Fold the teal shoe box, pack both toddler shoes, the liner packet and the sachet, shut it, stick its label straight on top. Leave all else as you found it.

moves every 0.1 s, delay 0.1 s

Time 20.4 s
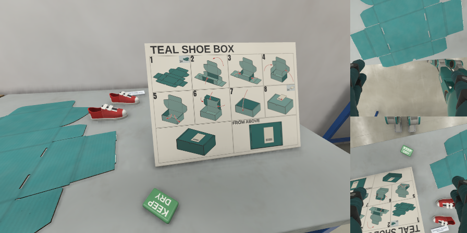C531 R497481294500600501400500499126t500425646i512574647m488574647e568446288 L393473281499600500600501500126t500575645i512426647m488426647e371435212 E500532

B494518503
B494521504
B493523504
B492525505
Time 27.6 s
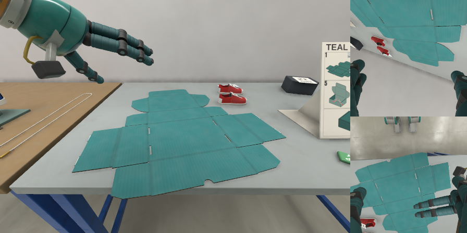C531 R497481294500600501400500499126t500425646i512574647m488574647e568446288 L475513325542563565410538521126t500575645i512426647m488426647e382464257 E500532

L488519478485492507500
L488516480487492507500
L490513482489494506500
L492510484491496505500
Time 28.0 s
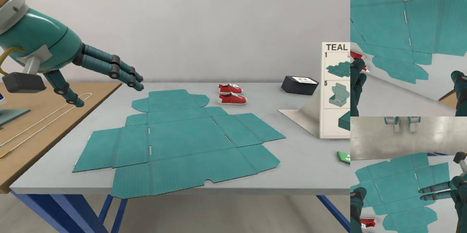C531 R497481294500600501400500499126t500425646i512574647m488574647e568446288 L470521317528579555405532502126t500575645i512426647m488426647e383463259 E500532

L494507487493497505500
L495505491495497503500e502503502
L497502496498498502500
L499501498
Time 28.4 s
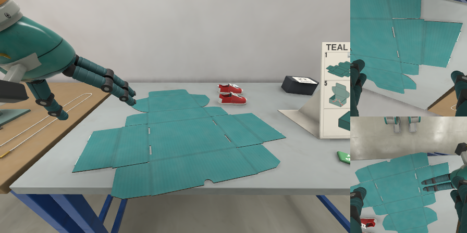C531 R497481294500600501400500499126t500425646i512574647m488574647e568446288 L465526310518587546403524491126t500575645i512426647m488426647e384463260 E500532

hold
hold
hold
R512513514502499502500t500508500i500492500m500492500e519496498 L500504509t500492500i500508500m500508500
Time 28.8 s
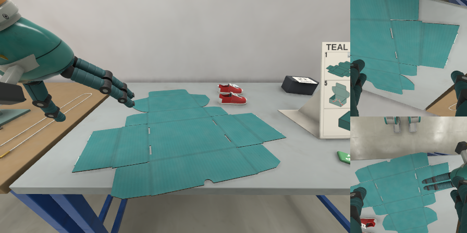C531 R497481294500600501400500499126t500425646i512574647m488574647e568446288 L465526309516587546403523491126t500575645i512426647m488426647e384463260 E500532

R524525527504497503500t500512500i500488500m500488500e536494495 L500508517t500488500i500512500m500512500
R529529532505496504500t500511500i500489500m500489500e538504495 L501510519t500489500i500511500m500511500
R528528532506496504500t500509499i500490499m500490499 L501509519t500491499i500511499m500511499
R528529532506497504500t500507500i500489500m500489500 L500510518t500493500i500511500m500511500
